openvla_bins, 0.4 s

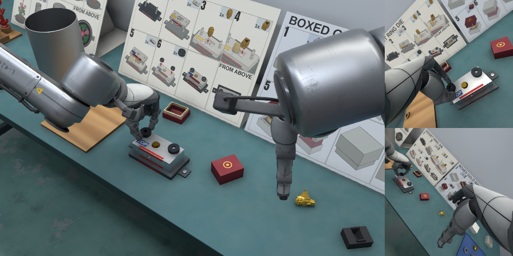R 128 38 551, 0 73 68, 28 -66 70, 104, tips 9 -10 133, 25 112 135, 7 113 135, -11 113 131. L -107 4 903, 0 72 69, -59 56 -58, 14, tips 15 -29 134, 16 -71 135, 7 -48 68, -11 -47 60. Base. Camera 688, -1 -73 -69

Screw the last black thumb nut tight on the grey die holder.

128 128 128 128 128 128 255 128 128 128 128 128 128 128 128 128 128 128 128 128 128 128 128 128 128 42 128 128 128 128 127 128 128 128 132 128 129 132 128 128 128
